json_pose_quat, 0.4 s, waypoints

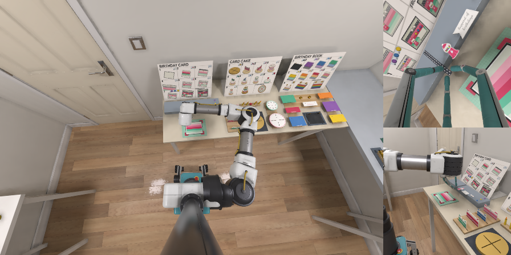R 601 42 46, 57 4 -82, -82 -6 -57, 22, tips 0 -18 199, 15 8 199, -16 9 199. Base. Camera 113 -6 984, 36 0 -93, -2 -100 0
{"arm": {"position": [0.601, 0.042, 0.046], "rotation": [0.221, -0.698, 0.650, -0.204], "gripper": 0.022, "thumb": [0.000, -0.018, 0.199], "index": [0.015, 0.008, 0.199], "middle": [-0.016, 0.009, 0.199]}, "base": [0.000, 0.000, 0.000]}

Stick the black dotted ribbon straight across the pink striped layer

{"arm": {"position": [0.601, 0.042, 0.042], "gripper": 0.016, "thumb": [0.000, -0.014, 0.199], "index": [0.012, 0.006, 0.199], "middle": [-0.012, 0.007, 0.199]}}
